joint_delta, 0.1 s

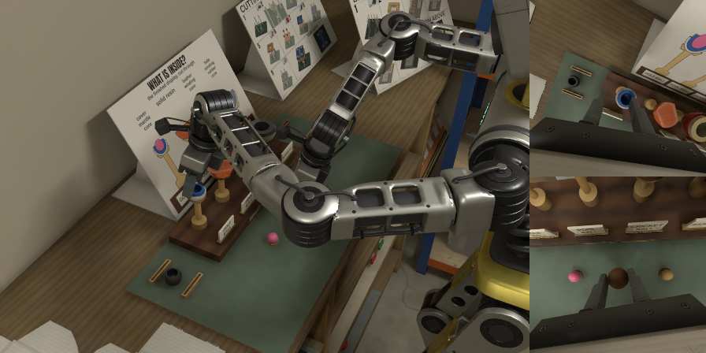R joints 94 -1 -110 85 -106 67 83, 461 86 71, 34 6 -94, 18 -98 0, 34. L joints 84 35 -75 68 70 -88 -139, 613 254 170, 27 5 -96, 17 -98 0, 41. Torso joints 453. Base. Camera 54 1018 992, 35 -68 -65, -89 -46 0

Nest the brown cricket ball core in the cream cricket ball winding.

R552513527491562522452496 L486584510566490529482505 T499 B500500500
